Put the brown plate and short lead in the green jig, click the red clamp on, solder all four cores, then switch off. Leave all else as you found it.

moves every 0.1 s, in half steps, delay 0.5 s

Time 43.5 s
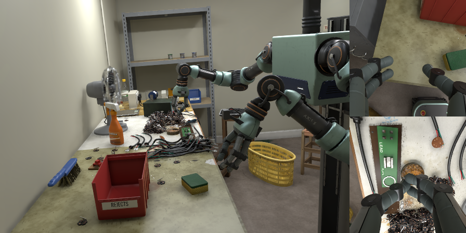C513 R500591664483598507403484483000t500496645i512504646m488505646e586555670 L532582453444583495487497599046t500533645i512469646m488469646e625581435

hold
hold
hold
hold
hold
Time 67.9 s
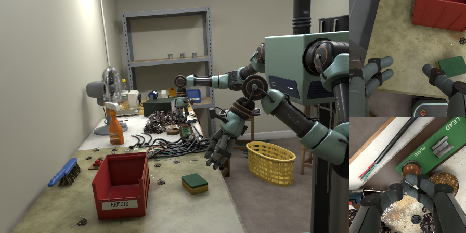C513 R506611683501600494443496418000t500495645i512505646m488504646e584556676 L523582459444583496489497599046t500533645i512469646m488469646e616581440

R502500499
hold
hold
Rt500504498i500496498m500498499
Rt500501500i500499500m500499500
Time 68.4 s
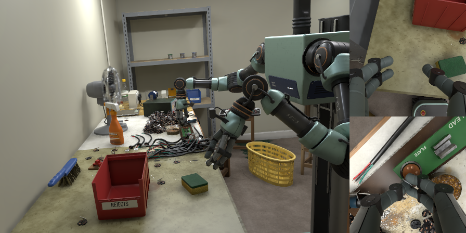C513 R506614683502600493444495417000t500495645i512505646m488504646e583558675 L523582459444583496489497599046t500533645i512469646m488469646e616581440

Rt500499500i500501500m500501500
Rt500498500i500502500m500502500
Rt500497500i500503500m500504500
Rt500496500i500505500m500505500
Rt500491500i500509500m500508500
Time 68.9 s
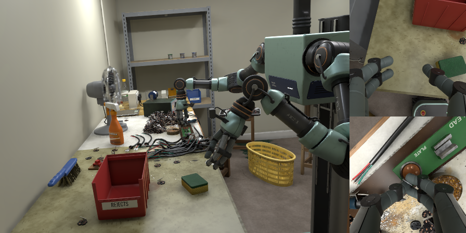C513 R506615683502600493444495417000t500495645i512505646m488504646e583558675 L523582459444583496489497599046t500533645i512469646m488469646e616581440

Rt500492500m500507501
Ri500505500
Rm500503501
R502494499
R502480499
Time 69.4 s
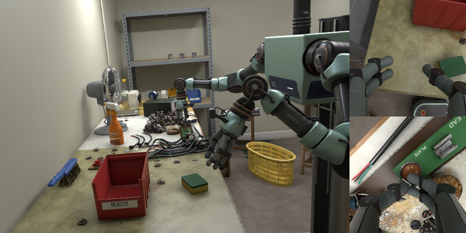C513 R506615683502600493444495417000t500492645i512508647m488508646e583558675 L523582459444583496489497599046t500533645i512469646m488469646e616581440

R502462499
R498446494503500503500
R490438490505500506500
R470440478513500516500
R454448468516502523500
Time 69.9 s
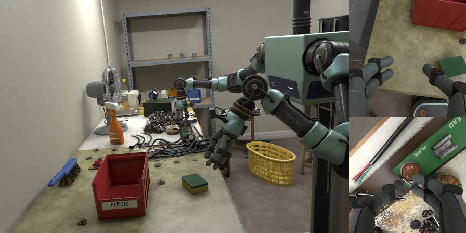C513 R506614683502600493444495417014t500484645i512515647m488515647e583558675 L523582459444583496489497599046t500533645i512469646m488469646e616581440

R451450465517502525500
R461452475515502519500
R479468486509500511500
R492486493504500505500
hold
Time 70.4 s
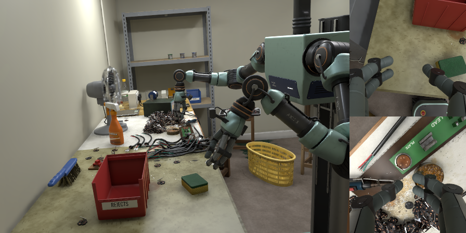C513 R501601680494600499444496417014t500484645i512515647m488515647e583554677 L523582459444583496489497599046t500533645i512469646m488469646e616581440

R503498500
Rt500499500m500501500
Rt500491504i500509503m500509503
Rt500472506i500527505m500527505
Rt500455503i500544503m500542503
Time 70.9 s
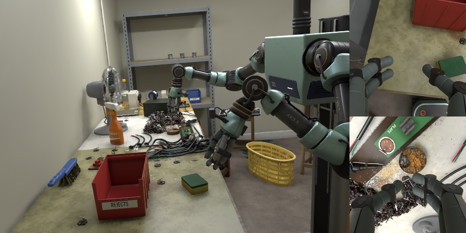C513 R493594676483598508443497418014t500484645i512515647m488515647e581555675 L523582459444583496489497599046t500533645i512469646m488469646e616581440

Rt500456498i500545498m500545498
Rt500467495i500534495m500535495
Rt500482495i500519495m500520495
hold
hold
hold
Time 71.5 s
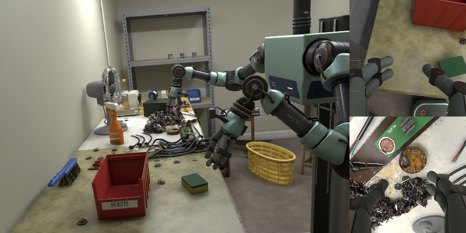C513 R493594676483598508443497418081t500450651i512548652m488547652e580555675 L523582459444583496489497599046t500533645i512469646m488469646e616581440

B502499507
B506499519
B511498533
B515497545
B518496557
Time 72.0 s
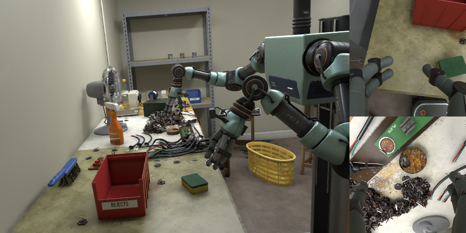C513 R493594676483598508443497418126t500425646i512574647m488574647e580555675 L523582459444583496489497599046t500533645i512469646m488469646e616581440

B521496567
B523496574
B525496578
B525496580
B525496579
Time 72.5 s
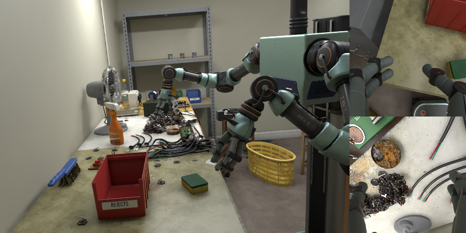C513 R477594661482598506452497412126t500424645i512574647m488574647e566556670 L528582449445583490478497598046t500533645i512469646m488469646e621581439

B523496574
B521496569
B518496560
B515497551
B512498537
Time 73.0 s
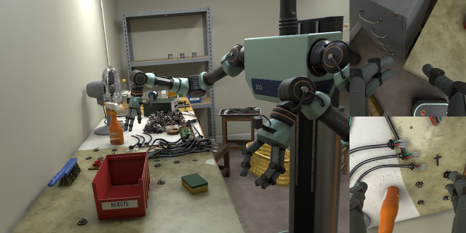C513 R441594614481598502478497403126t500424645i512574646m488574647e526556648 L547582423449583476453497588046t500533645i512469646m488469646e639581439

B508498523
R504496502 B503499510
hold
hold
hold
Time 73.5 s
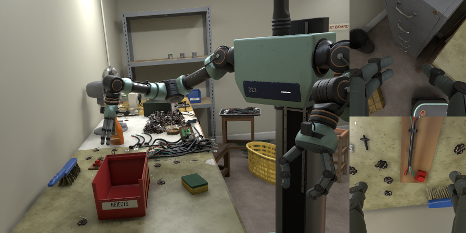C513 R422594570482598498499497400126t500424645i512574646m488574647e496555620 L568582407456583465435497576046t500533645i512469646m488469646e655580443

hold
hold
hold
hold
hold
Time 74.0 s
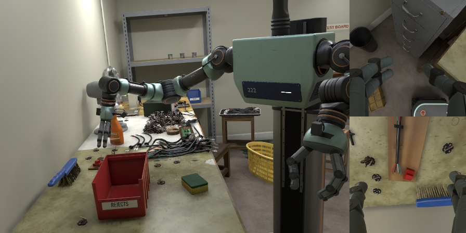C513 R421593565481598497502497400126t500424645i512574646m488574647e492555615 L571582406457583464433497574046t500533645i512469646m488469646e658581444

R512510506501504494500t500509500i500491500m500491500
R525524508501510489500t500512500i500488500m500488500
R540526514502516480500t500511500i500489500m500489500
R549518519502520477500t500509500i500489500m500489500
R546520519502518480500t500507500i500489500m500489500
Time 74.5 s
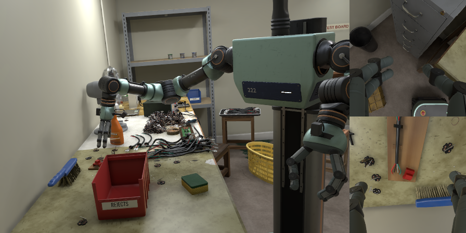C513 R421594565481598497502497400126t500424645i512574646m488574647e492555615 L571582406457583464433497574046t500533645i512469646m488469646e658581444

R537528517501514486500t500506500i500489500m500489500
R523534510499508493500t500506500i500489500m500489500
R511532504t500507500i500489496m500489497
R504522502t500507500i500489492m500489493
R500508500500500500500t500508500i500487486m500488487
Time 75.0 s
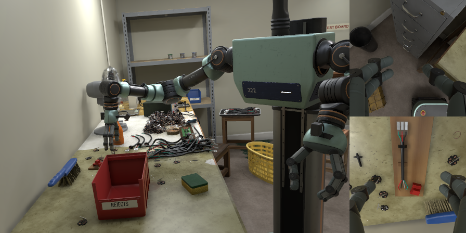C513 R429599568495600500490499400102t500439646i512558647m488558647e493556616 L571582406457583464433497574046t500533645i512469646m488469646e658581444

Rt500509497i500488488m500488487
R503496500t500509494i500489492m500489491
Rt500509490i500490497m500490496
Rt500511487i500491499m500491499
Rt500511489m500494499
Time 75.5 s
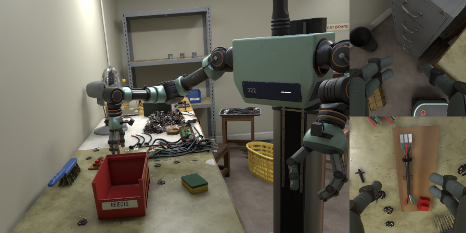C513 R433606569500600500485500401073t500449646i512539641m488540642e495556619 L571582406457583464433497574046t500533645i512469646m488469646e658581444

Rt500509493i500494499m500494499
Rt500506498i500495500m500495500
Rt500505500i500496500m500495500
Rt500505500m500497500
Rt500507500
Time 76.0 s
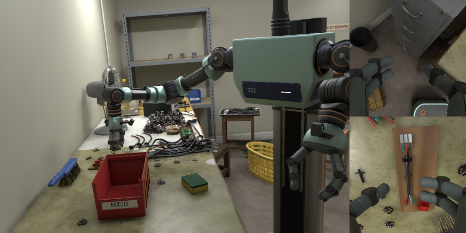C513 R433606569500600500485500401040t500466634i512523631m488523631e495557618 L571582406457583464433497574046t500533645i512469646m488469646e658581444

hold
Rt500505500
R503508500t500501499i500498499m500498499
R501530502i500499500m500499500
R503550503t500501500i500501500m500501500
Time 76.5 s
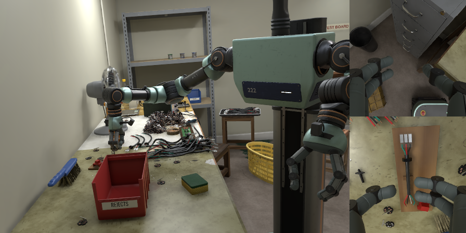C513 R433606569500600500485500401024t500476629i512517631m488517631e495557618 L571582406457583464433497574046t500533645i512469646m488469646e658581444

R504558502i500501500m500501500
R503556500
R503546500
R501530502500500500500
R501512502
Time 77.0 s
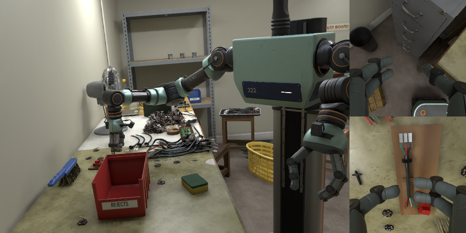C513 R433610569500600500485500401019t500480629i512516630m488516630e496558618 L571582406457583464433497574046t500533645i512469646m488469646e658581444

hold
hold
Rt500505500i500495500m500496501
hold
Ri500495500m500496501
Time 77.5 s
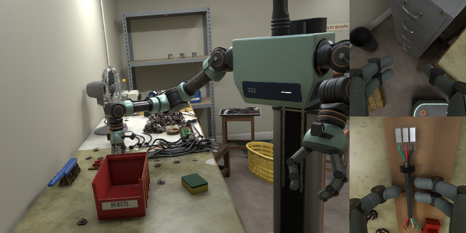C513 R433622570500600500485500401018t500482629i512517630m488517630e498565615 L571582406457583464433497574046t500533645i512469646m488469646e658581444

Rt500503500i500495500m500496500
Rt500503500i500495500m500495500
Rt500503500i500495500m500495500
Rt500499500i500500499m500496500
Rt500500499i500499499m500499500
Rt500504497i500496497m500498498
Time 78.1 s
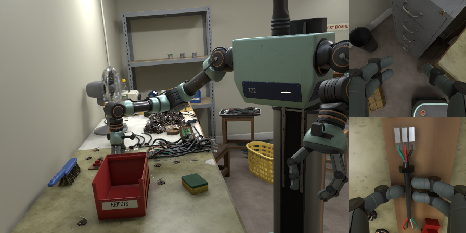C513 R433622569500600500485500401010t500486629i512513630m488514630e498565614 L571582406457583464433497574046t500533645i512469646m488469646e658581444

Rt500508495i500494497m500496497
R501498502t500508495i500493497m500495497
R503492500t500508496m500494497
R503486500i500493497
R503478500
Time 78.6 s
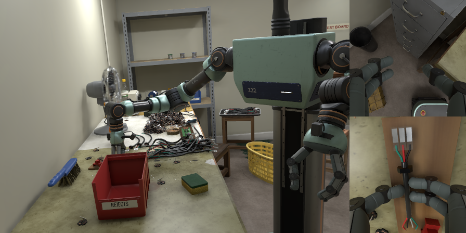C513 R433622569500600500485500401005t500487629i512510630m488510630e498565614 L571582406457583464433497574046t500533645i512469646m488469646e658581444

R501470502
R500462500
R500464500
R503480500
hold
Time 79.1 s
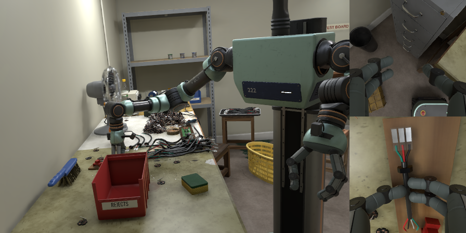C513 R433621570500600500485500401002t500489628i512508630m488509629e498565615 L571582406457583464433497574046t500533645i512469646m488469646e658581444

R503498500
hold
R502486496500504500500
R501462486498512504500
R500436469494524512500
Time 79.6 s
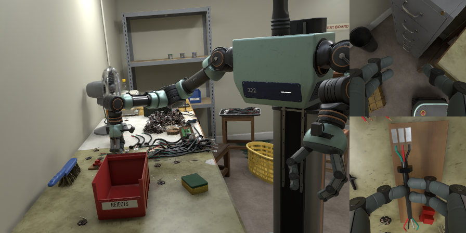C513 R433614570500600500485500401002t500489628i512508630m488509629e497561617 L571582406457583464433497574046t500533645i512469646m488469646e658581444

R500424449489540519500
R498420437485552520500
R496422441484554515500
R498438456486544508500
R500464477491526505500
hold
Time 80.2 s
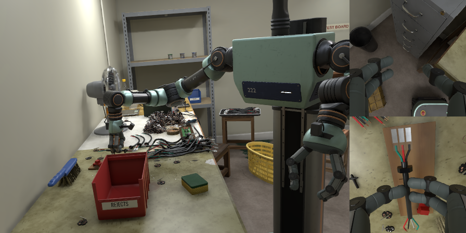C513 R432608566496600499477498403002t500489628i512508630m488509629e496559617 L571582406457583464433497574046t500533645i512469646m488469646e658581444

hold
R501498502
hold
hold
B499500498
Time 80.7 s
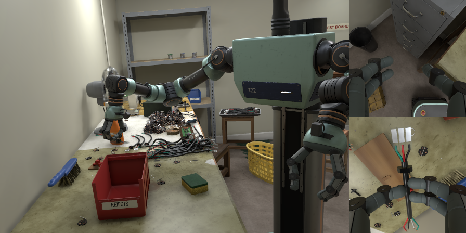C513 R431592554483598492443484419002t500489628i512508630m488509629e493558614 L571582406457583464433497574046t500533645i512469646m488469646e658581444

B496502490
B491505477
B485508461
B480510448
Ri500492496 B476512438
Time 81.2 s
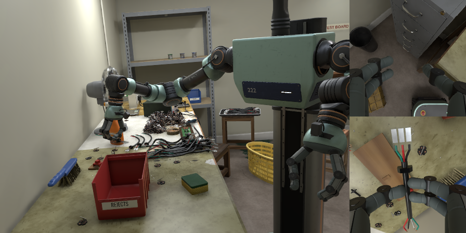C513 R431592554483598492443483420002t500489628i512508630m488509629e493558614 L571582406457583464433497574046t500533645i512469646m488469646e658581444

B473514431
B471515424
B470516422
B470516420
B471516423
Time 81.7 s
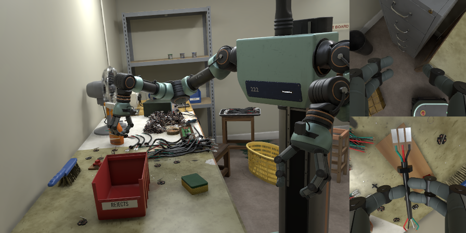C513 R438592573482598494435483426002t500489628i512508630m488509629e506557627 L563582412453583468440497580046t500533645i512469646m488469646e653580441

B475514432
B477512438
B481510449
B485507462
B491504476
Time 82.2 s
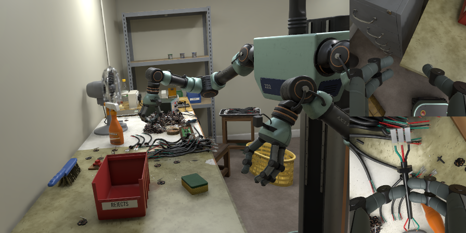C513 R468592621481598498418483446002t500489629i512508630m488509629e548558655 L545582432447583482464497593046t500533645i512469646m488469646e640581437

B496501489
R500500500502500499500
R500500500
hold
hold
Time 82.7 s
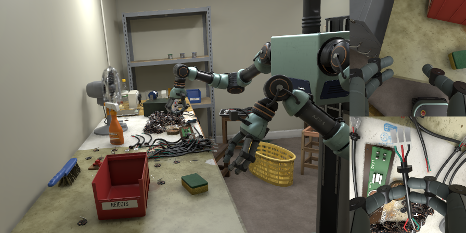C513 R498592650481598502409483463002t500489629i512508630m488509629e582558667 L535582450444583493483497599046t500533645i512469646m488469646e629581435

hold
hold
hold
R511524501498514494500
R524550504494528487500
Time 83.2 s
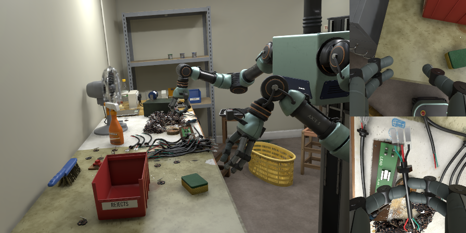C513 R500592653482598503408484465002t500489629i512508630m488509629e585558668 L534582452444583494485497599046t500533645i512469646m488469646e628581436

R533560506490542478500
R536554510490546475500
R528554506492534481500
R518558503496520488500
R510554500
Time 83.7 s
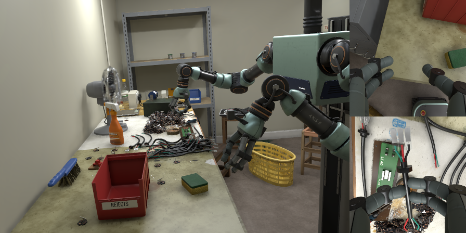C513 R501593653483598503407485468002t500489629i512508630m488509629e586559668 L534582452444583494485497599046t500533645i512469646m488469646e628581435

R506540501
R503522500500500500500
hold
hold
hold
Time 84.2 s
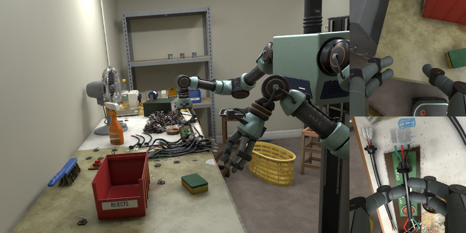C513 R508609654500600498400500498002t500489629i512508630m488509629e586565664 L534582452444583494485497599046t500533645i512469646m488469646e628581435

R502504499
R503510500500502500500
R503516500
R503514500
R502514499
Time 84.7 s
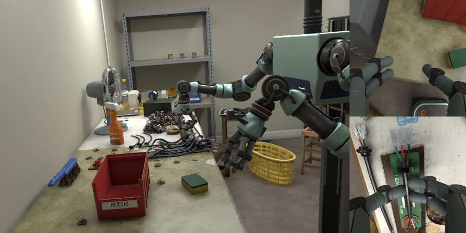C513 R509615654501600498400501499002t500489629i512508630m488509629e587568662 L534582452444583494485497599046t500533645i512469646m488469646e628581435

R502512499
hold
hold
hold
Rt500504499i500496498m500497499
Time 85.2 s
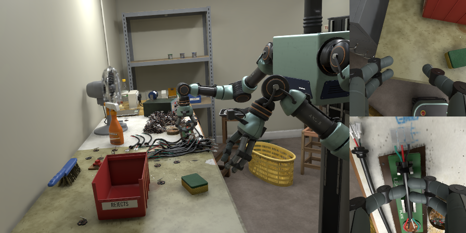C513 R509618654501600498400501500002t500489629i512508630m488509629e587569661 L534582452444583494485497599046t500533645i512469646m488469646e628581435

Rt500501500i500499500m500499500
Rt500498500i500501500m500502500
R503500500t500497500i500503500m500503500
Rt500496499i500504499m500504499
Rt500494500i500508500m500506500
Rt500496500i500507500m500505501
hold
Ri500502500
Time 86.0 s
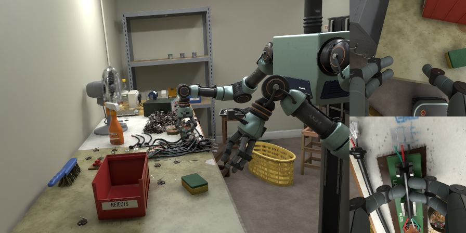C513 R509620654501600498400501500004t500488629i512509631m488510630e587570661 L534582452444583494485497599046t500533645i512469646m488469646e628581435

hold
R502488499
R502470499
R498450501500502503500
R494436505502506506500
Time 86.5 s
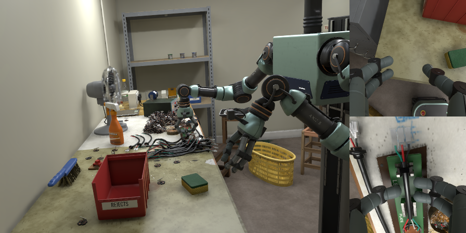C513 R509620654501600498400501500017t500482629i512517631m488516630e587570661 L534582452444583494485497599046t500533645i512469646m488469646e628581435

R483428508504516512500
R469424515505530519500
R459422523504542525500
R458422524502548524500
R462424520499548521500
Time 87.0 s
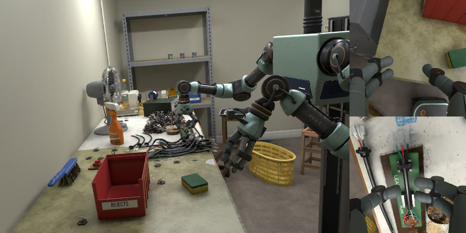C513 R508613655500600498400500501018t500482629i512517631m488516630e587567662 L534582452444583494485497599046t500533645i512469646m488469646e628581435

R467430516497546518500
R479450512494534512500
R492474506
hold
hold
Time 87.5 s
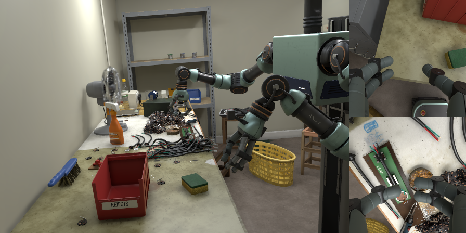C513 R499594660483598504407482532018t500482629i512517631m488516630e585559668 L534582452444583494485497599046t500533645i512469646m488469646e628581435

hold
hold
Rt500500501m500501501
Rt500494507i500506506m500507506
Rt500477516i500524516m500524516
Rt500459517i500544517m500544517
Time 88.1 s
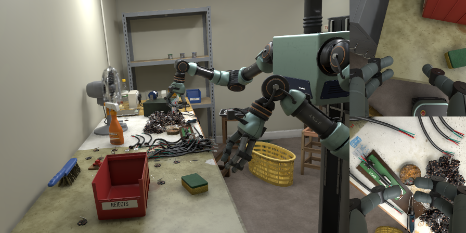C513 R495586662477597506416477550018t500482629i512517631m488516630e583555669 L534582452444583494485497599046t500533645i512469646m488469646e628581435

Rt500454509i500548508m500548508
Rt500465500i500533500m500533500
Rt500481497i500516497m500517497
Ri500506499
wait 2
B500500501
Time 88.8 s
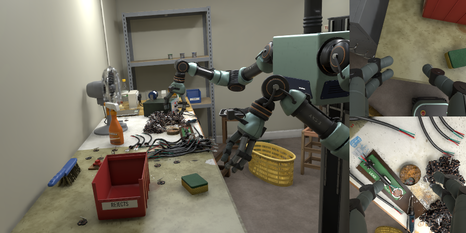C513 R495586662477597506416477550096t500444648i512558649m488557649e583555669 L534582452444583494485497599046t500533645i512469646m488469646e628581435

B503499507
B508497519
B514494534
B518492547
B523491557
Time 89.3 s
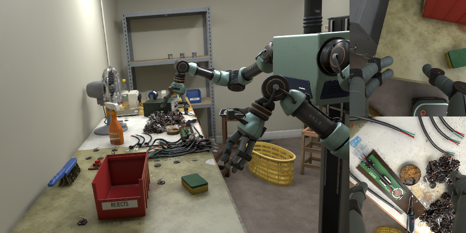C513 R495586662477597506416477550126t500425645i512574647m488574646e583555669 L534582452444583494485497599046t500533645i512469646m488469646e628581435

B527490567
B530489575
B530489578
B531489579
B530489577
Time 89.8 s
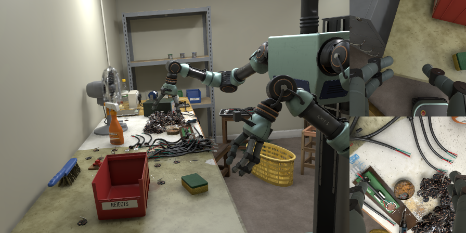C513 R481586650477597504412477542126t500425645i512574647m488574646e567555664 L538582444445583489477497597046t500533645i512469646m488469646e632581436

B529489573
B525490564
B522492557
B517493545
B512495530
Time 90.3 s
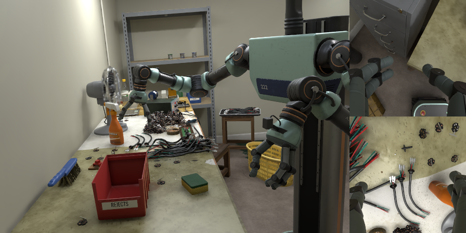C513 R444586606477597498404478518126t500425645i512574647m488574646e524555642 L553582422449583475452497588046t500533645i512469646m488469646e647581439

B506497515
hold
hold
hold
hold
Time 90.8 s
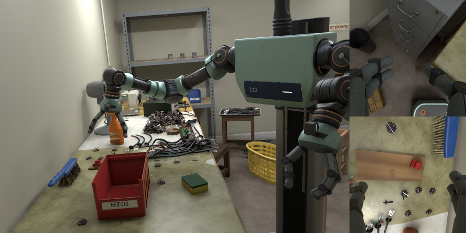C513 R423586562478597493403478497126t500425645i512574647m488574646e493555616 L570582407456583465434497575046t500533645i512469646m488469646e658581444

hold
hold
hold
R501500502500502500500t500501500i500499500m500499500
R489516506501510494500t500510500i500491500m500490500
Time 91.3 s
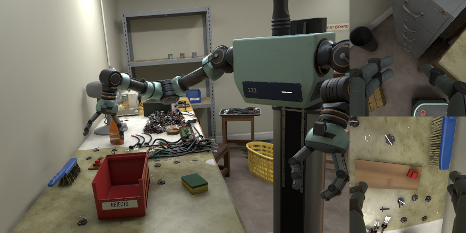C513 R422586557478597492403477494126t500425645i512574647m488574646e490555612 L572582406457583463432497573046t500533645i512469646m488469646e659581445

R475534510500522487500t500513500i500488500m500487500
R458546518501538482500t500511500i500489500m500488500
R449552523502548477500t500508500i500490500m500489500
R455550524504550476500t500506500i500489500m500488500
R465546520505546478500t500506500i500489500m500488500
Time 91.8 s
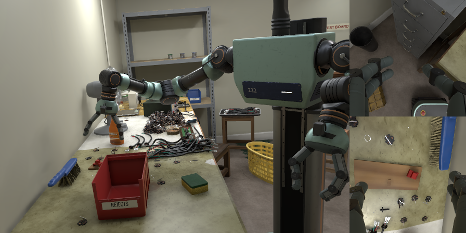C513 R421586557478597492403478495126t500426645i512573647m488573647e490555612 L572582406457583464432497573046t500533645i512469646m488469646e659581445

R481544515504530486500t500506500i500490500m500488500
R493542508503514495500t500507500i500489500m500488500
R498528504t500508500i500489500m500488500
R500508503t500508500i500489500m500488500
Rt500509500i500488500m500495500
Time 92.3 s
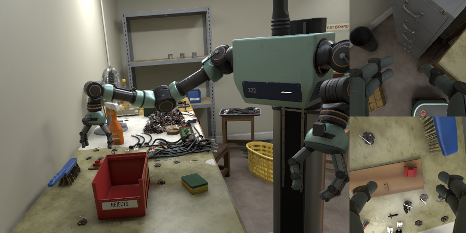C513 R410599562496600498405496530095t500442646i512554647m488553647e486559594 L572582406457583464432497573046t500533645i512469646m488469646e659581445

Rt500509500i500495500m500495500
Rt500509500i500495500m500496500
Rt500511500i500497500
Rt500503499i500494499m500496499
Rt500503500i500498500m500499500
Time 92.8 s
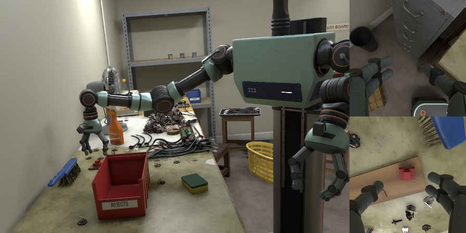C513 R409606563500600500408500539067t500453646i512539647m488535647e484558587 L572582406457583464432497573046t500533645i512469646m488469646e659581445

R503500500t500504499i500497499m500497499
R503518500t500503500i500501500m500501500
R504536502498500501500t500505499i500496499m500497499
R506546501t500501500i500501500m500501500
R503544500
